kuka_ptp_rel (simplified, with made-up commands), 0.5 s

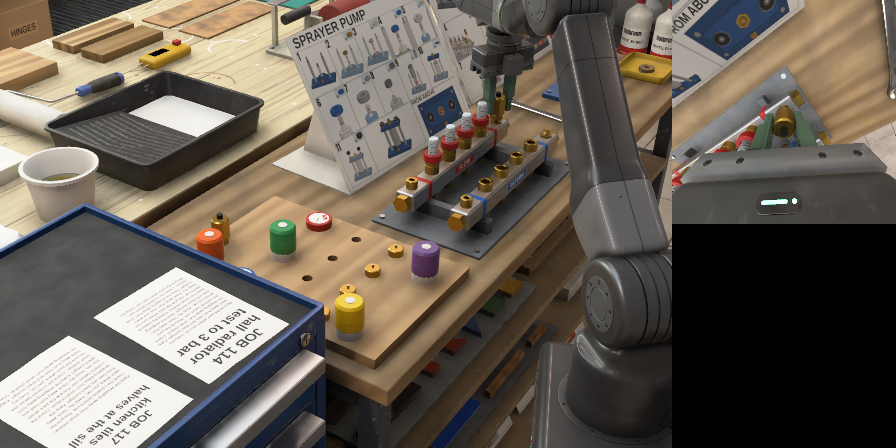R joints 64 52 46 0 81 168, 291 -624 102, 0 0 -100, -79 -61 0, 29. Torso joints 408. Base. Camera 230 1045 846, 19 -83 -53, -97 -22 0

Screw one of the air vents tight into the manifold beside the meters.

PTP_REL {A1 0.10, A2 0.00, A3 -0.15, A4 0.03, A5 0.16, A6 0.00}
GRIP(43.8)
